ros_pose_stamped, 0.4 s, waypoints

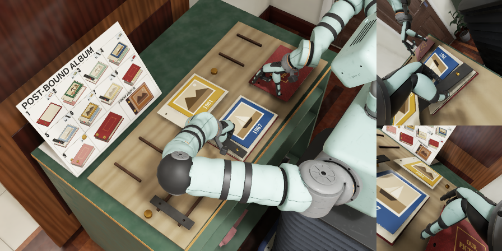R 410 -145 79, 0 25 -97, 100 1 0, 57, tips 13 -8 104, 13 87 104, 6 36 62. L 411 90 49, -2 1 -100, 2 100 1, 14, tips 13 -21 104, 12 -56 106, 6 -38 52. Base. Camera -5 711 1226, 38 -42 -82, -80 -60 -6
right_pose: {position: {x: 0.4098, y: -0.1452, z: 0.0787}, orientation: {x: -0.699, y: -0.705, z: -0.088, w: 0.087}}
right_gripper: {position: 0.0569}
right_thumb: {thumb_x: 0.0129, thumb_y: -0.0080, thumb_z: 0.1041}
right_index: {index_x: 0.0130, index_y: 0.0869, index_z: 0.1044}
right_middle: {middle_x: 0.0057, middle_y: 0.0361, middle_z: 0.0620}
left_pose: {position: {x: 0.4105, y: 0.0902, z: 0.0486}, orientation: {x: -0.010, y: -1.000, z: -0.005, w: 0.010}}
left_gripper: {position: 0.0139}
left_thumb: {thumb_x: 0.0125, thumb_y: -0.0207, thumb_z: 0.1041}
left_index: {index_x: 0.0125, index_y: -0.0564, index_z: 0.1055}
left_middle: {middle_x: 0.0057, middle_y: -0.0380, middle_z: 0.0525}
base: {forward: 0.0000, left: 0.0000, turn_left: 0.000}

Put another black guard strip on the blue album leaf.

right_pose: {position: {x: 0.4100, y: -0.1452, z: 0.0786}, orientation: {x: -0.699, y: -0.705, z: -0.088, w: 0.087}}
right_thumb: {thumb_x: 0.0131, thumb_y: -0.0077, thumb_z: 0.1038}
right_index: {index_x: 0.0133, index_y: 0.0877, index_z: 0.1043}
right_middle: {middle_x: 0.0057, middle_y: 0.0361, middle_z: 0.0619}
left_pose: {position: {x: 0.4100, y: 0.0911, z: 0.0543}, orientation: {x: 0.008, y: -1.000, z: -0.005, w: 0.011}}
left_gripper: {position: 0.0000}
left_thumb: {thumb_x: 0.0141, thumb_y: -0.0306, thumb_z: 0.1024}
left_index: {index_x: 0.0140, index_y: -0.0459, index_z: 0.1029}
left_middle: {middle_x: 0.0057, middle_y: -0.0381, middle_z: 0.0524}
base: {forward: 0.0001, left: 0.0000, turn_left: 0.000}
